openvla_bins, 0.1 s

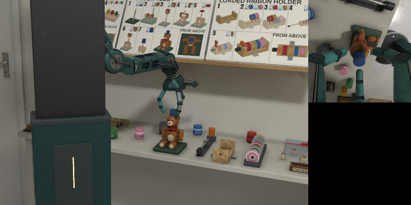R 84 33 1793, -2 97 24, -62 18 -77, 64, tips 0 -40 153, 35 20 152, -35 20 153. Base. Camera 641, 2 -97 -24

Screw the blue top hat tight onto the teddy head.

127 120 124 132 127 124 111 128 128 128 128 128 128 128 128 128 128 128 128
